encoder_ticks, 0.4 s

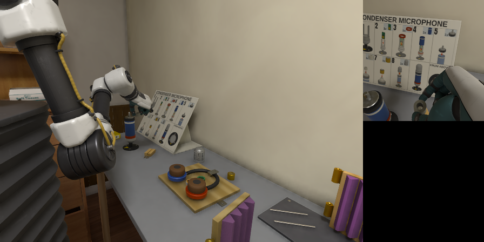R joints -6 16 126 -8 -76 81, 442 -325 210, 52 27 -81, 47 -88 0, 9, tips 16 30 125, 15 62 125, 7 45 66, -10 42 58, -22 41 53. Torso joints 442. Base. Camera -410 -451 402, 96 -7 -26, -7 -100 2
1984,2234,3480,1952,1180,2971,9,16,30,125,15,62,125,7,45,66,-10,42,58,-22,41,53,442,0,0,2048

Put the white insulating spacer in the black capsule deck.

2158,2175,3354,2031,1181,2797,0,18,41,122,17,51,122,7,45,62,-10,43,56,-22,42,51,442,0,0,2048
